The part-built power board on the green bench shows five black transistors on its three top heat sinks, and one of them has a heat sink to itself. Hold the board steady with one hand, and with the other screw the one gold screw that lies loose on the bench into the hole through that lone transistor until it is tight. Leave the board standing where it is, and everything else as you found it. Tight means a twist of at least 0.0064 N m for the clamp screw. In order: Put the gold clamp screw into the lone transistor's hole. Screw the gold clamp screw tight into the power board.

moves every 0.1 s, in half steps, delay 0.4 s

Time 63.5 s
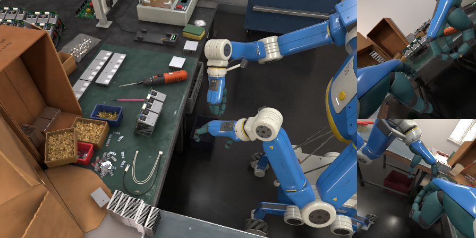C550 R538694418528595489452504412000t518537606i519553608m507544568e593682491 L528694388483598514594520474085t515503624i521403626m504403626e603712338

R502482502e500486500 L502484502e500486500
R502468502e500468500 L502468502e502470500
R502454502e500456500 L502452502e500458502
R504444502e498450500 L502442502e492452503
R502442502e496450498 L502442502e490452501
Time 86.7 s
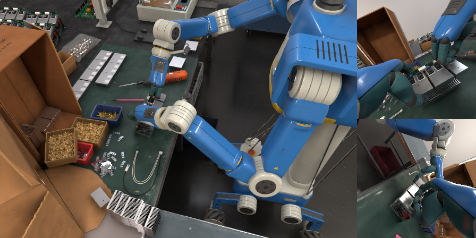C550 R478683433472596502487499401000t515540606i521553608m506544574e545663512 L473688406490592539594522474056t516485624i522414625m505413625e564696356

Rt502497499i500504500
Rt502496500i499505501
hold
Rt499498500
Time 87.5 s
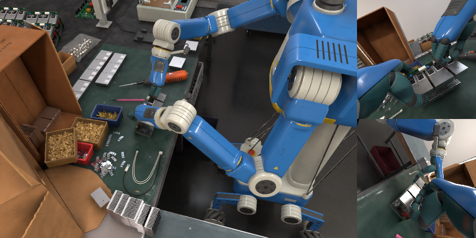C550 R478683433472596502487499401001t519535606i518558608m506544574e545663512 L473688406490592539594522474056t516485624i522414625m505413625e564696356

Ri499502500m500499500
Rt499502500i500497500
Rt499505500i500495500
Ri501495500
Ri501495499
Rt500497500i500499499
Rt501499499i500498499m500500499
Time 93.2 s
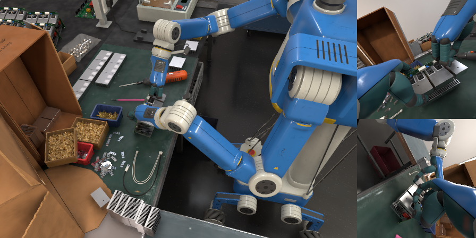C550 R478683433472596502487499401000t514540606i523551608m506544574e545663512 L473688406490592539594522473056t516485624i522414625m504413625e564696356

hold
Rt504504498i500497498
Rt503504498
Rt501498500i500502500
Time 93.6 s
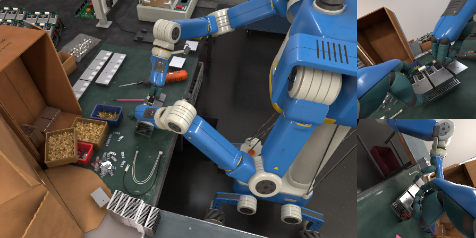C550 R478683433472596502487499401000t515538606i520552608m506544574e545663512 L473688406490592539594522473056t516485624i522414625m504413625e564696356

Rt501496499i499505500
hold
Rt497498500i502503500
Rt493500501i505500500
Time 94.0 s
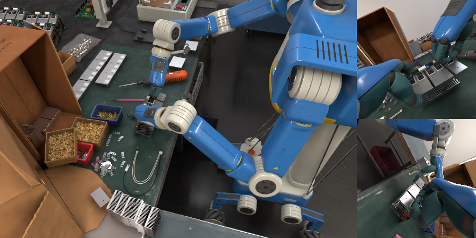C550 R478683433472596502487499401000t519538606i519553608m506544574e545663512 L473688406490592539594522473056t516485624i522414625m504413625e564696356

Rt491501501i507497500
Rt493502500i505496500
Rt498503500i502495500
Rt503505499i498495499
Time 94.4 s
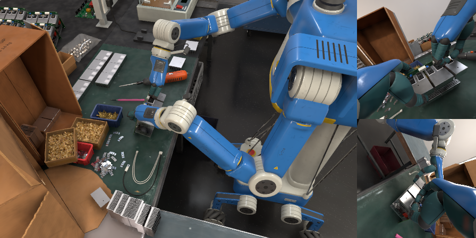C550 R478683433472596502487499401001t518535605i520558608m506544574e545663512 L473688406490592539594522474056t516485624i522414625m504413625e564696356

Rt504506499i496494498
Rt504504499
Rt503503499i498497499
Rt503502499
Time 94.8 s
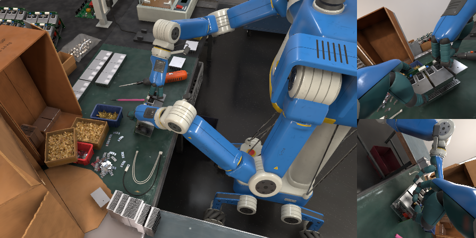C550 R478683433472596502487499401000t510537606i526553608m506544574e545663512 L473688406490592539594522474056t516485624i522414625m504413625e564696356

Rt504502498i498498498 Lt501465490m501514499
Rt504502498
Rt504503498i497498498
Rt504503498
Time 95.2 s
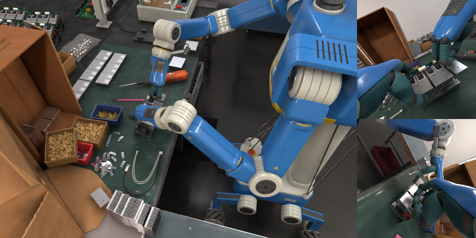C550 R478683433472596502487499401000t513539606i523551608m506544574e545663512 L473688406489592539594522474056t516485624i522414625m504413625e564696356

Rt504503498
hold
Rt501499500i500501500
Rt501497500i499504500
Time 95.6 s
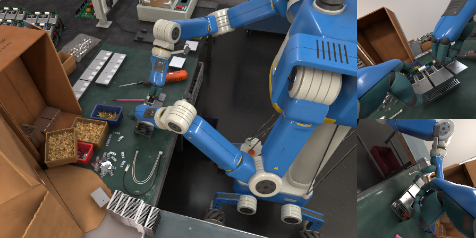C550 R478683433472596502487499401000t516538606i520553608m506544574e545663512 L473688406489592539594522474056t516485624i522414625m505413625e564696356

Rt501496500i499505500
Rt499497500i501503500
Rt494499500i504501500
Rt491501500i507498500
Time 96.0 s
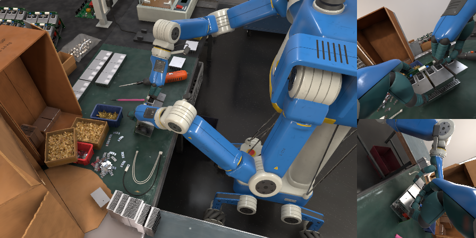C550 R478683433472596502487499401000t519538606i519554608m506544574e545663512 L473688406489592539594522474056t516485624i522414625m505413625e564696356

Rt492502500i507497500
Rt496503500i503496500
Rt501504499i499495499
Rt504506499i496494498
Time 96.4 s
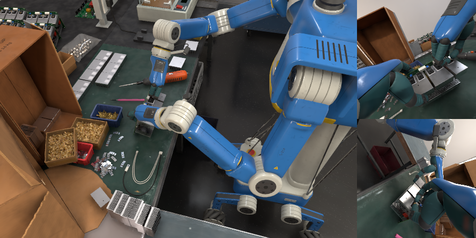C550 R478683433472596502487499401001t516535606i521557608m506544574e545663512 L473688406489592539594522474056t516485624i522414625m505413625e564696356

Rt505505499
hold
Rt503502499i498498499
Rt503502499
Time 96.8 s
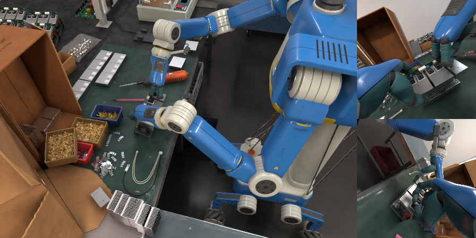C550 R478683433472596502487499401000t511538605i525552607m506544574e545663512 L473688406489592539594522474056t516485624i522414625m505413625e564696356

Rt504502498i498498498
Rt504502498i497498498
Rt504503498
Rt504503498
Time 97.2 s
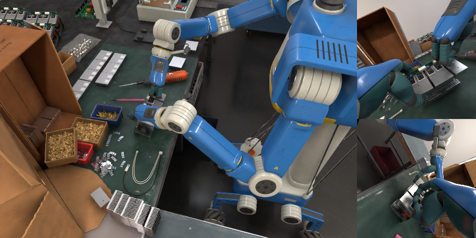C550 R478683433472596502487499401000t514539606i523551608m506544574e545663512 L473688406489592539594522474056t516485624i522414625m505413625e564696356

hold
Rt502499500i500499500
Rt501497500i500502500
Ri499505500
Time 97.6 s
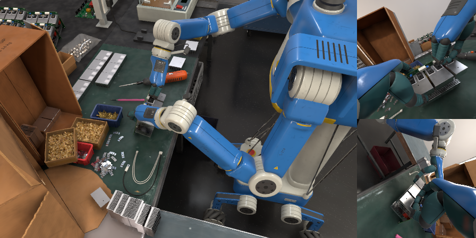C550 R478683433472596502487499401000t517538606i519553608m506544574e545663512 L473688406489592539594522474056t516485624i522414625m505413626e564696356

Rt500497500
Rt496499500i502502500
Rt493500500i506499500
Rt491501500i508497500
